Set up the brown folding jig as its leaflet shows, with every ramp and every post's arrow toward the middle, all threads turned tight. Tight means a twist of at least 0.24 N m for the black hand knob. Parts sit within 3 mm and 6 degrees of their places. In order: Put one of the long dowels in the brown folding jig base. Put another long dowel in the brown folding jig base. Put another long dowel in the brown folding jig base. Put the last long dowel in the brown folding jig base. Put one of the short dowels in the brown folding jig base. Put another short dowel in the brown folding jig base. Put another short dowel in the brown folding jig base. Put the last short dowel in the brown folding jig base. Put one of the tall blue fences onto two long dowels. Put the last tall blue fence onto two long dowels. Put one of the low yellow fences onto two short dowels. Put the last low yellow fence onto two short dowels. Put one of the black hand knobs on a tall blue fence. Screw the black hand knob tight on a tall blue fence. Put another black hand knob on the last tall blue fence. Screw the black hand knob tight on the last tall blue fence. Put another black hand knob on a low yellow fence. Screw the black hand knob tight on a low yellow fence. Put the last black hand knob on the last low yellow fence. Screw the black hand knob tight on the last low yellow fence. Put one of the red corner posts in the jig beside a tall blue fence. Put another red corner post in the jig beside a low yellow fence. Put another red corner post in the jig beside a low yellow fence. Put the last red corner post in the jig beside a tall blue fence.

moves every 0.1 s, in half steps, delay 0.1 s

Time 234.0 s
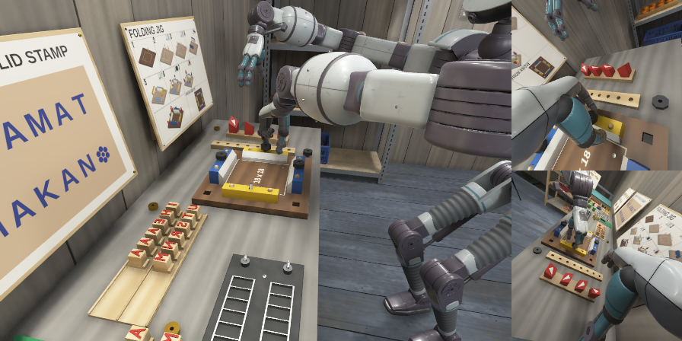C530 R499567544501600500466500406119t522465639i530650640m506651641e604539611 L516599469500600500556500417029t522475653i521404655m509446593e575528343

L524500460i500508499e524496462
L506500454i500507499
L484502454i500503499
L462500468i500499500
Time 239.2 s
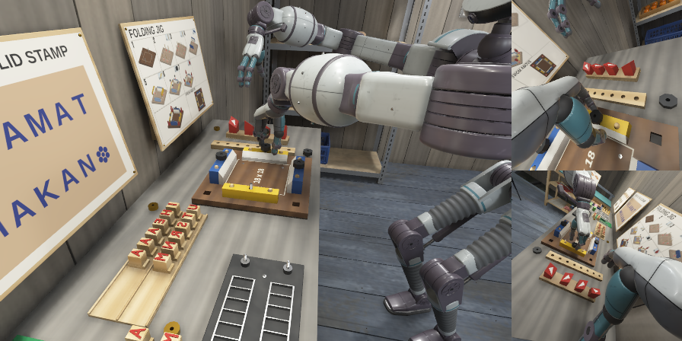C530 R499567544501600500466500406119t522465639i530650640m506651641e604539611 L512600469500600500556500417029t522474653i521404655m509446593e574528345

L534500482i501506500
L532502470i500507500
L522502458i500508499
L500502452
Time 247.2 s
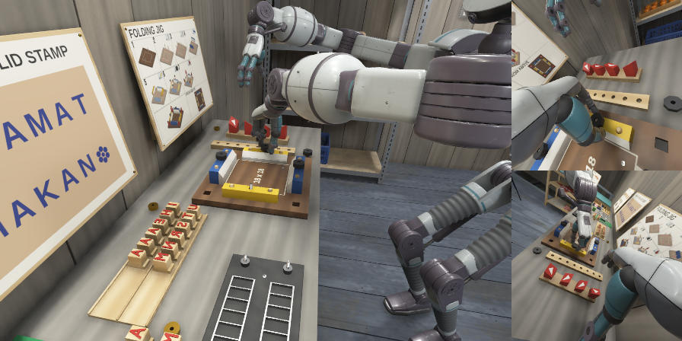C530 R499567543501600500466500406119t522465639i530650640m506651641e604539610 L509601471500600500556500417019t522469653i522413654m509446593e572527348

Lt499496500
Lt500501500i501504500
Lt500500499i500499500
Lt501488497i501510498m500500499
L500500500t502475493i503522494m500501496
Lt503467489i505530489
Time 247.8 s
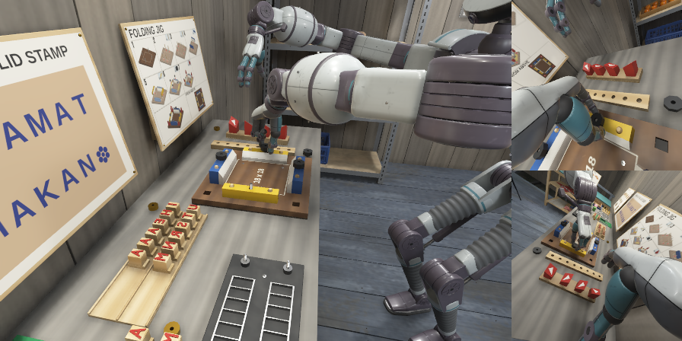C530 R499567543501600500466500406119t522465639i530650640m506651641e604539610 L509601471500600500556500417015t522466653i523417654m509446592e572527348

L500498500500502500500t503469489m500500496
L500498502500516500500t503468489i505530489m500500496
L500498502500530500500m500500496
L500498500500536500500m500500496
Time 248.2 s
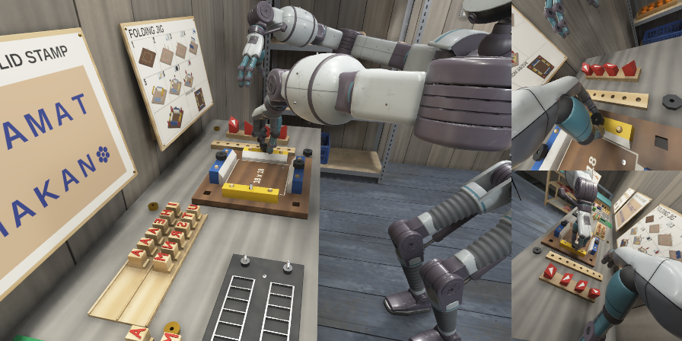C530 R499567543501600500466500406119t522465639i530650640m506651641e604539610 L509601471500600500551500414012t521465653i523419654m509446587e572528347

L500498502502538500500
L500498502502538500500m500500496e492534510
L500498502500538498500
L500498502500536498500
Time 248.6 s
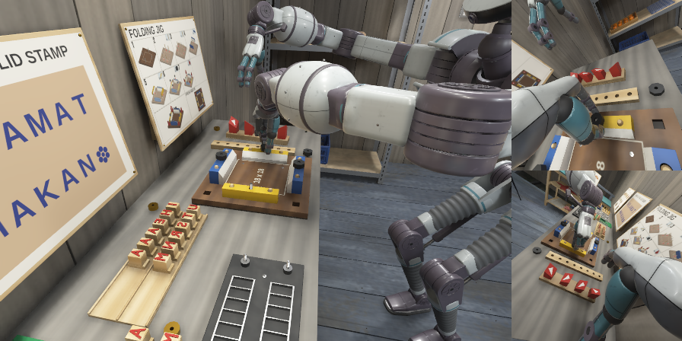C530 R499567543501600500466500406119t522465639i530650640m506651641e604539610 L509601471500600500526501403012t521465653i523419654m509446582e571537348

L500498502500536500500t504468489m500499498
L502498502500538500500
L502498502500538498500e486522530
L502498502500536498500
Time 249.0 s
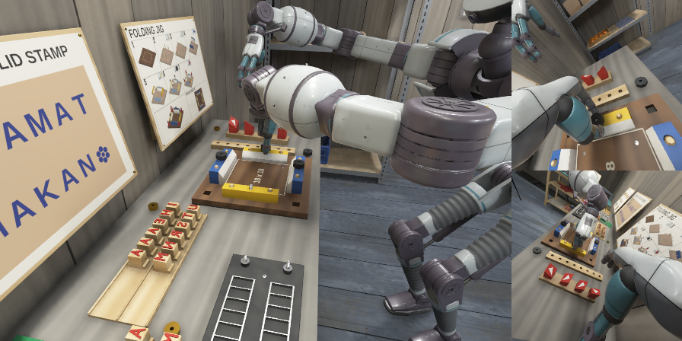C530 R499567543501600500466500406119t522465639i530650640m506651641e604539610 L509601471499600500499500400012t521465653i523419654m509445579e569544352

L502498502500536500500
L502498502500538500500
L502498502500538498500e484508542
L502498504500538498500
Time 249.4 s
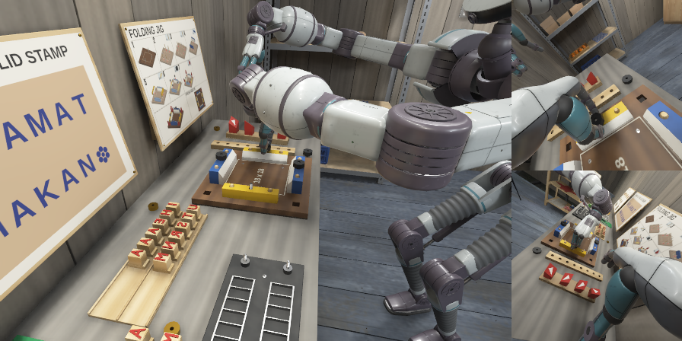C530 R499567543501600500466500406119t522465639i530650640m506651641e604539610 L509601471500600500471500404012t520465653i523419654m509445579e566548359

L502498504500536500500
L502498504500536500500
L504498504498538500500e486500546
L504498504498538500500
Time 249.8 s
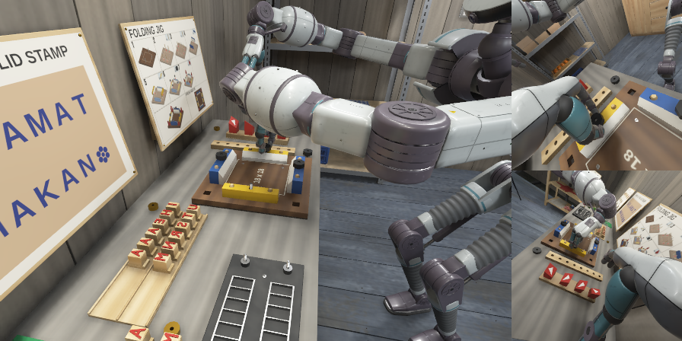C530 R499567543501600500466500406119t522465639i530650640m506651641e604539610 L509601471500600501446501416012t521465653i523419654m509445579e564550367

L504498504498538498500
L504498502500538498500e488494546
L504498504500534498500t506468489i505528490m500499500
L504498504498522500500
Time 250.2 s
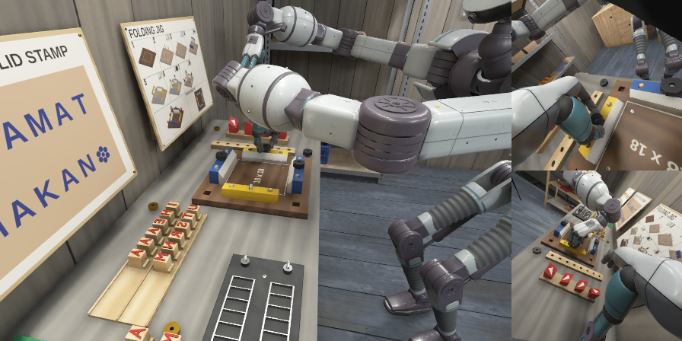C530 R498567543501600500466500406119t522465639i530650640m506651641e604539610 L509601471500600501425501434012t520465653i523419654m509445579e561550376

hold
hold
hold
L502498500500500500500
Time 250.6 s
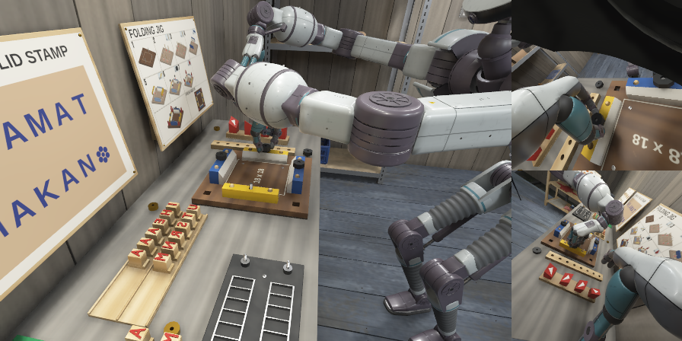C530 R498567543501600500466500406119t522465639i530650640m506651641e604539610 L509601471500600500419500442013t522465653i524419654m509444579e561549379

hold
hold
hold
L500500500
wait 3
Lt503477493i503520494
Lt501493499i501506499
Lt500501500i500499500
hold
hold
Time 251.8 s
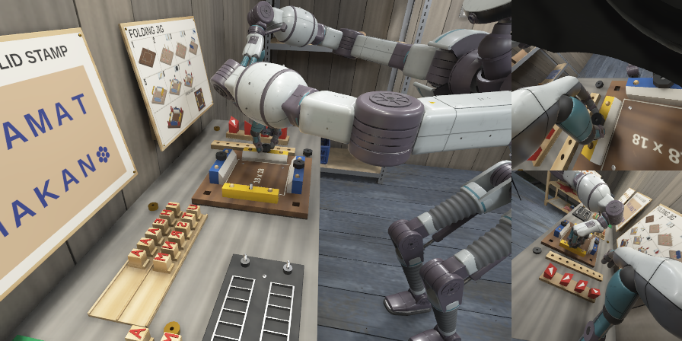C530 R499567543501600500466500406119t522465639i530650640m506651641e604539610 L509601471500600500419500442016t522467653i524417655m509444579e561549380

Lt500501500i500500499
Lt500503500i499497500
Lt500508500i498492500m500501505
Lm500502509
Lt500504500i499496500m500502509
L502500500500496500500i500501500m500500507
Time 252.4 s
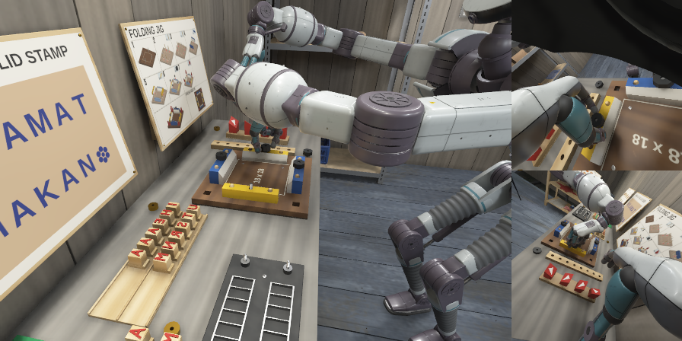C530 R499567543501600500466500406119t522465639i530650640m506651641e604539610 L509601471500600500419500442026t522474653i522410654m509446584e561549379

L502498500500482500500i500501500m500499505
L504498502500470498500
L502500500500464498500
L500500500500464500500e512498456
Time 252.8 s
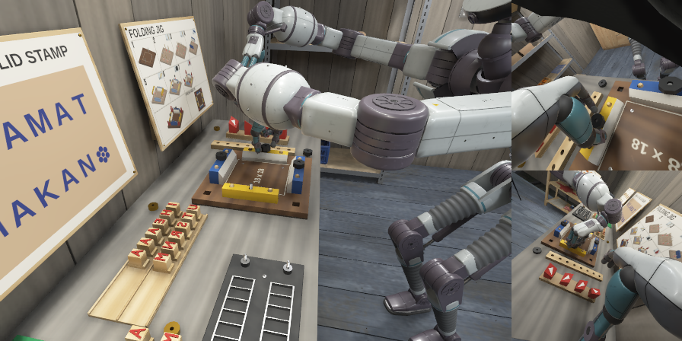C530 R499567543501600500466500406119t522465639i530650640m506651641e604539610 L509601471500600500427500432027t522475653i522410654m509446592e561550376

L500498498500464500500
L500498498502462500500
L500500500502462500500e514494454
L500500500500464500500
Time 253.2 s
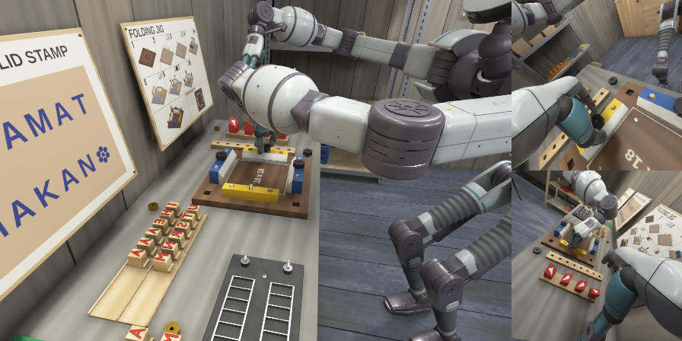C530 R499567543501600500466500406119t522465639i530650640m506651641e604539611 L509601471500600499448500414027t522475653i522410654m509446592e564550367

L500500500500464502500
L500500498502464502500
L500498498502464500500e516486460
L498498498502462500500
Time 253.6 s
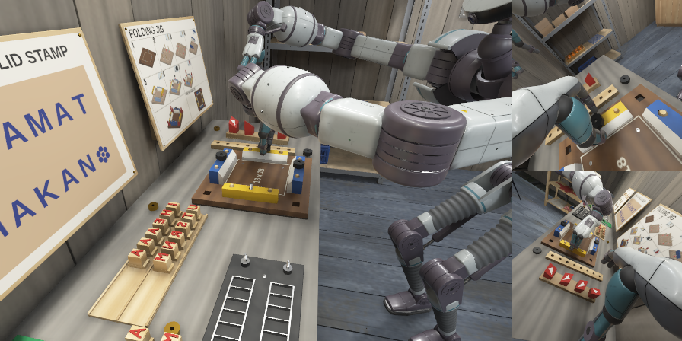C530 R499567543501600500466500406119t522465639i530650640m506651641e604539610 L509601471500600499473499404027t522475653i522410654m509446592e566547359

L500498500502462502500
L500502500500464502500
L500500500500464500500e512470476
L500500500500464500500
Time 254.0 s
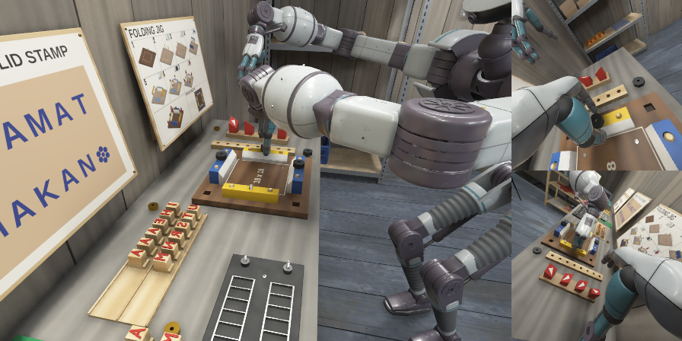C530 R499567543501600500466500406119t522465639i530650640m506651641e604539610 L509601471500600500502500400027t522475653i522410654m509446592e569543352

L500498500500464502500
L500500498500464502500e510462484
L498500498502464502500
L500500500502464500500
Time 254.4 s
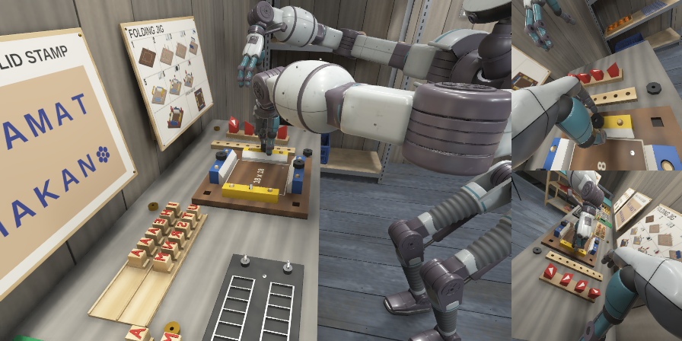C530 R499567543501600500466500406119t522465639i530650640m506651641e604539610 L509601471500600500529500404027t522475653i522410654m509446592e571535348

L500500500500464500500e506454500
L504498498500466502500
L524496494500480502500
L540496488
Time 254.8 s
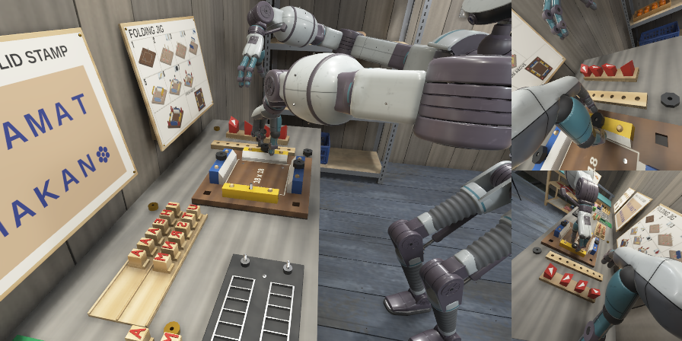C530 R499567543501600500466500406119t522465639i530650640m506651641e603539610 L509601470500600500553500415027t522475653i522410654m509446592e573526347

L540498482e516486476
L536500476e516486476
L530500468i501506500
L520500458i500508500
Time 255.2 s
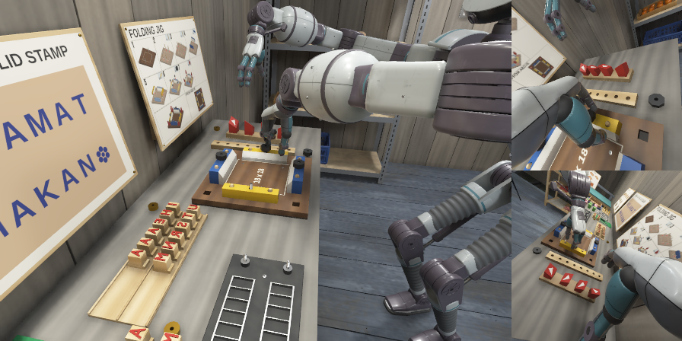C530 R499567543501600500466500406119t522465639i530650640m506651641e604539611 L518600468499600501555501417030t522475653i522404655m509445592e576523342

L498500452
L476500454
L460500470i500499500e502504496
L452502488498500498500
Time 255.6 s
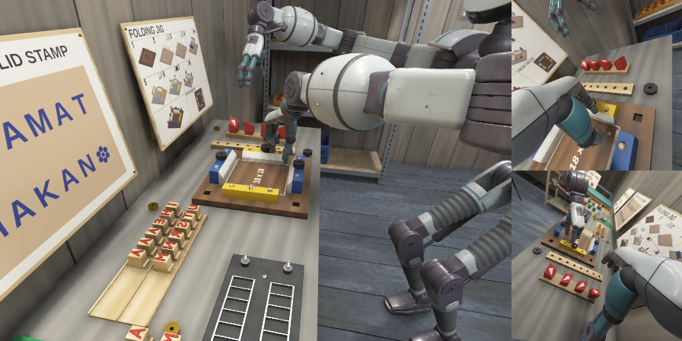C530 R499567543501600500466500406119t522465639i530650640m506651641e603539610 L518600458499600501555501417026t522475653i522412655m509445592e581524335

L452502510i500498500
L456502526
L470500542
L488498548e478494540
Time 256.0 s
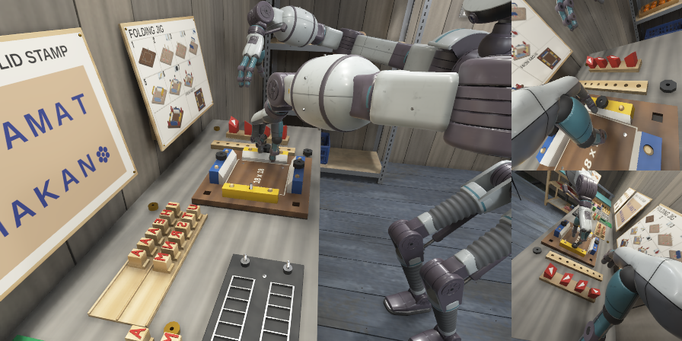C530 R499567543501600500466500406119t522465639i530650640m506651641e604539611 L508600459501600500555500417027t522475653i522410655m509445592e577526340

L516498542e488486526
L534498528e498482510
L540500514
L540500506
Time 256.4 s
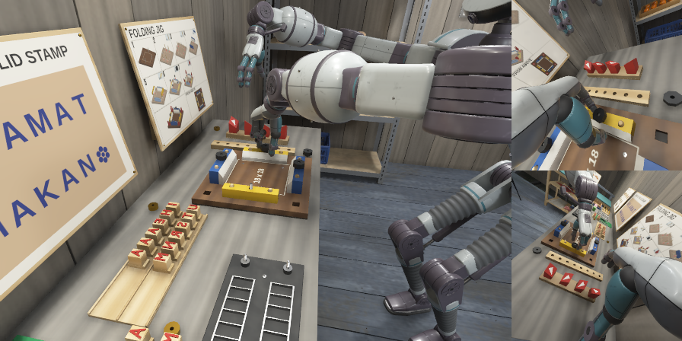C530 R499567543501600500466500406119t522465639i530650640m506651641e604539610 L510600468500600500556500417028t522475653i521407655m509445592e574524346

L538502494i501507499
L534500482i501508499
L532500468i501510499
L522500456i501511499e526496460
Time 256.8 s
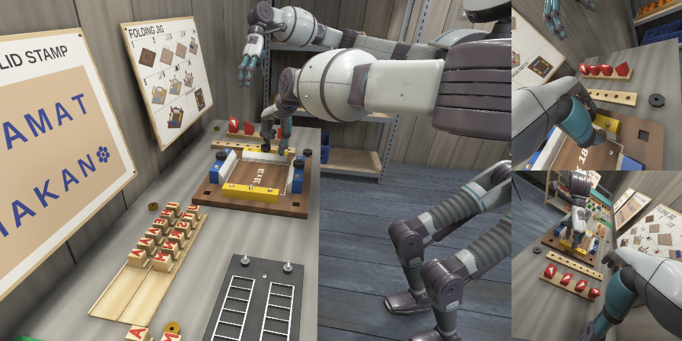C530 R499567544501600500466500406119t522465639i530650640m506651641e604539611 L517600468500600500555500417030t522475653i522403655m509445592e576523343

L500500450i500506499e522500466
L478500456i499500500e516506472
L460500470i499497500e504512490
L452502486i500496501e494508506
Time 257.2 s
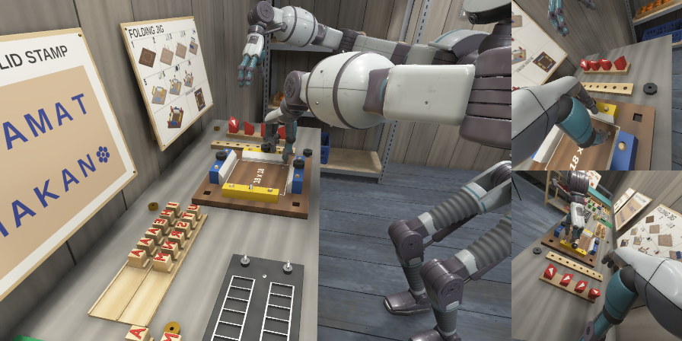C530 R499567543501600500466500406119t522465639i530650640m506651641e603539610 L518600458500600500555500417025t522475653i522414654m509445592e580523335

L452502508
L456500526i500499500
L470500542
L488500548
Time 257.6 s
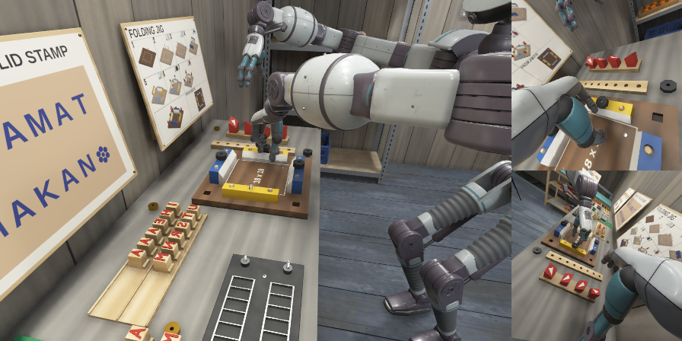C530 R499567543501600500466500406119t522465639i530650640m506651641e604539610 L508600459500600500555500417027t522475653i522410655m509445592e577525340

L516500540e490488522
L536500528e498482510
L540498516e504484498
L540500506e506490492
